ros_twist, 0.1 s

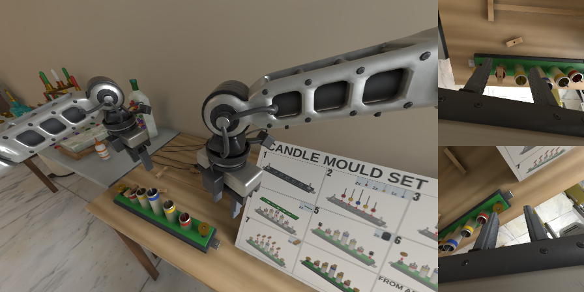R 313 72 959, 0 0 -100, -47 -88 0, 40. L 386 354 938, 9 -3 -100, -29 -96 0, 58. Base. Camera 124 27 1244, 78 25 -58, 30 -95 0

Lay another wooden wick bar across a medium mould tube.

right_twist: {linear: {x: 0.000, y: 0.000, z: 0.000}, angular: {x: 0.00, y: 0.00, z: 0.00}}
right_gripper: {position: 0.040}
left_twist: {linear: {x: 0.040, y: -0.032, z: -0.054}, angular: {x: 0.02, y: 0.21, z: 1.33}}
left_gripper: {position: 0.061}
cmd_vel: {linear: {x: 0.000, y: 0.000}, angular: {z: 0.00}}
